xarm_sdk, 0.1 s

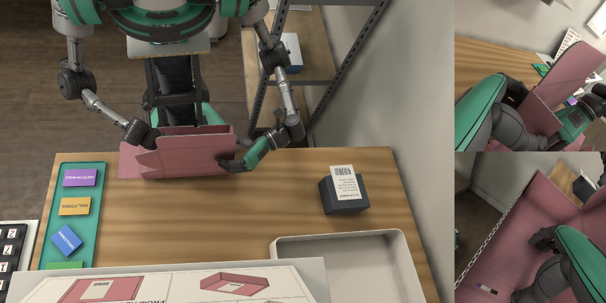R 396 2 797, 1 2 -100, 8 100 2, 83, tips 15 -3 124, 22 96 126, 4 96 125, -13 96 122, -27 96 107. L 469 125 934, -35 -86 -38, -92 38 -1, 46, tips 13 -4 124, 21 -67 125, 4 -63 126, -12 -62 122, -27 -66 109. Base. Camera 818 50 1696, -42 11 -90, 15 99 5
right.set_servo_cartesian([396.3, 2.3, 796.6, 179.0, 0.6, 175.2])
right.set_gripper_position(739)
right.move_thumb(14.9, -2.6, 124.2)
right.move_index(21.5, 95.6, 125.6)
right.move_middle(4.1, 96.2, 125.4)
right.move_ring(-12.6, 96.3, 121.7)
right.move_little(-27.4, 95.7, 106.7)
left.set_servo_cartesian([468.7, 124.8, 934.3, -177.8, -67.5, -114.4])
left.set_gripper_position(406)
left.move_thumb(13.3, -4.4, 124.2)
left.move_index(21.2, -67.3, 125.3)
left.move_middle(3.7, -63.3, 125.8)
left.move_ring(-12.4, -61.5, 121.5)
left.move_little(-27.4, -66.0, 109.3)
base.move(0.0, 0.0, 0.0)

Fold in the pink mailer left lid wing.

right.set_servo_cartesian([397.3, 0.6, 785.3, 180.1, 0.0, 174.9])
right.set_gripper_position(726)
right.move_thumb(14.9, 1.4, 124.3)
right.move_index(21.6, 95.7, 125.6)
right.move_middle(1.9, 100.6, 126.8)
right.move_ring(-12.5, 96.1, 121.9)
right.move_little(-27.3, 96.5, 106.1)
left.set_servo_cartesian([470.0, 124.8, 933.0, -178.3, -67.6, -113.9])
left.set_gripper_position(36)
left.move_thumb(17.3, -43.4, 118.2)
left.move_index(20.2, -49.3, 120.3)
left.move_middle(4.7, -55.3, 121.8)
left.move_ring(-12.4, -59.6, 121.6)
left.move_little(-27.4, -61.5, 109.2)
base.move(0.0, 0.1, 0.0)
